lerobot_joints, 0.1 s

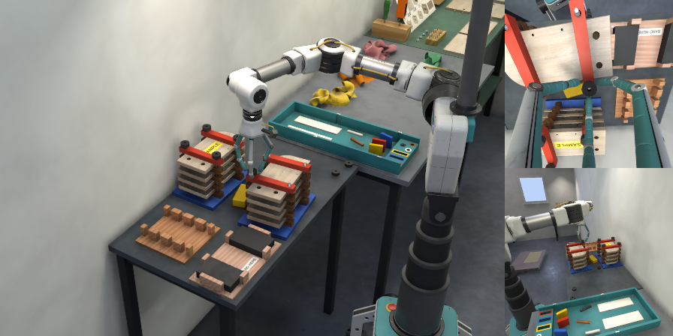R joints 100 16 -96 67 -82 89 -166, 610 17 195, 0 0 -100, 80 60 0, 40, tips 0 -27 200, 23 13 199, -23 14 200. Torso joints 355. Base. Camera 227 1748 1437, 18 -80 -57, -98 -22 0
{"j1.pos": 99.7, "j2.pos": 16.0, "j3.pos": -96.5, "j4.pos": 67.3, "j5.pos": -81.8, "j6.pos": 88.8, "j7.pos": -166.4, "grip.pos": 23, "thumb_x.pos": 0.0, "thumb_y.pos": -26.9, "thumb_z.pos": 199.6, "index_x.pos": 22.7, "index_y.pos": 12.8, "index_z.pos": 199.1, "middle_x.pos": -23.2, "middle_y.pos": 13.5, "middle_z.pos": 199.8, "t1.pos": 355.2, "forward.pos": 0.0, "left.pos": 0.0, "turn_left.pos": 0.0}

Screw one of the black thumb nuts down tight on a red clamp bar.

{"j1.pos": 99.8, "j2.pos": 15.9, "j3.pos": -96.5, "j4.pos": 67.2, "j5.pos": -81.7, "j6.pos": 88.8, "j7.pos": -163.4, "grip.pos": 19, "thumb_x.pos": 0.0, "thumb_y.pos": -20.9, "thumb_z.pos": 199.6, "index_x.pos": 18.2, "index_y.pos": 10.3, "index_z.pos": 200.1, "middle_x.pos": -17.7, "middle_y.pos": 10.0, "middle_z.pos": 199.8, "t1.pos": 355.2, "forward.pos": 0.0, "left.pos": 0.1, "turn_left.pos": 0.0}
